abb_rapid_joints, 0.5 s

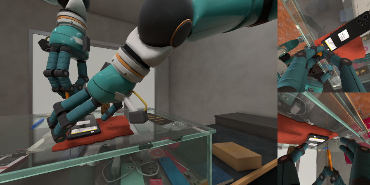R joints 115 59 -100 134 47 -48 -6, 429 -8 47, 56 46 -69, -63 77 0, 85, tips 0 -51 145, 12 51 147, -12 51 147. L joints 117 41 -83 83 -66 91 37, 463 30 113, 0 1 -100, 87 -49 -1, 0, tips 0 3 144, 12 -7 146, -12 -4 144. Torso joints 484. Base. Head -22 0. Camera 191 -34 113, 92 -38 0, -38 -92 0
T_ROB_R: MoveAbsJ [114.7,59.2,-99.7,134.3,47.3,-47.5,-5.6], vmax, fine, tool0;
T_ROB_R: g_MoveTo 85.2;
T_ROB_R: Set_thumb [0.0,-51.5,145.3];
T_ROB_R: Set_index [11.5,50.7,146.7];
T_ROB_R: Set_middle [-11.5,50.8,146.8];
T_ROB_L: MoveAbsJ [117.0,40.6,-83.4,82.7,-66.3,91.2,36.9], vmax, fine, tool0;
T_ROB_L: g_MoveTo 0.0;
T_ROB_L: Set_thumb [0.0,3.3,143.7];
T_ROB_L: Set_index [11.5,-6.7,145.7];
T_ROB_L: Set_middle [-11.5,-4.3,144.3];
Set_torso [483.8];
Set_base [0.0,0.0,0.0];
Set_head [-22.4,0.0];

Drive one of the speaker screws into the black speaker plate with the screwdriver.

T_ROB_R: MoveAbsJ [114.8,59.3,-99.7,134.4,47.3,-47.6,-5.6], vmax, fine, tool0;
T_ROB_R: g_MoveTo 85.1;
T_ROB_R: Set_thumb [0.0,-52.1,145.6];
T_ROB_R: Set_index [11.5,50.7,146.8];
T_ROB_R: Set_middle [-11.5,50.7,146.9];
T_ROB_L: MoveAbsJ [121.8,41.9,-90.6,84.2,-61.0,86.7,95.8], vmax, fine, tool0;
T_ROB_L: Set_thumb [0.0,0.3,142.3];
T_ROB_L: Set_index [11.5,-3.3,144.3];
T_ROB_L: Set_middle [-11.5,-4.1,144.2];
